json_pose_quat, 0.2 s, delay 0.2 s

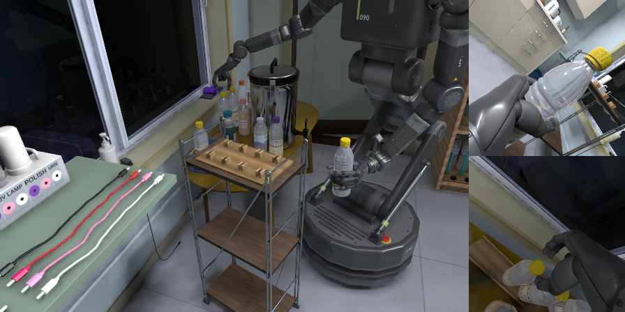R 192 -758 701, 0 0 -100, 55 -84 0, 44, tips 15 17 124, 23 76 125, 6 76 125, -10 40 66, -22 39 60. L 290 47 612, 74 -67 -1, -67 -74 -3, 27, tips 16 -21 124, 24 -75 128, 4 -51 115, -12 -51 117, -28 -91 108. Base. Camera 1127 658 1278, -49 -71 -51, -80 60 -6
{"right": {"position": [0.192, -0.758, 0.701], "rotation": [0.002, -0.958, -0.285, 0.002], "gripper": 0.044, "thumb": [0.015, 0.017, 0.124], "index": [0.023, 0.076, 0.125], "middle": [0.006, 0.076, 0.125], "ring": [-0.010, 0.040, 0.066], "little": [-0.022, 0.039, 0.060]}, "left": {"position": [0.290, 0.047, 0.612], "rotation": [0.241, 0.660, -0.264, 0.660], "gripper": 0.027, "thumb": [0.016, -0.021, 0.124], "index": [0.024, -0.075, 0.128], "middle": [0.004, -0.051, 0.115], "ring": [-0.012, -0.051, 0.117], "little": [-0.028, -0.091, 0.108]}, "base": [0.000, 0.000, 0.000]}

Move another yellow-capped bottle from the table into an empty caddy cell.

{"right": {"position": [0.193, -0.758, 0.683], "rotation": [-0.002, -0.960, -0.280, 0.000], "middle": [0.007, 0.076, 0.125], "little": [-0.021, 0.039, 0.060]}, "left": {"position": [0.290, 0.047, 0.613], "rotation": [0.240, 0.662, -0.265, 0.658], "gripper": 0.012, "thumb": [0.017, -0.030, 0.124], "index": [0.024, -0.072, 0.128], "middle": [0.005, -0.049, 0.113], "ring": [-0.012, -0.048, 0.115], "little": [-0.027, -0.092, 0.108]}}
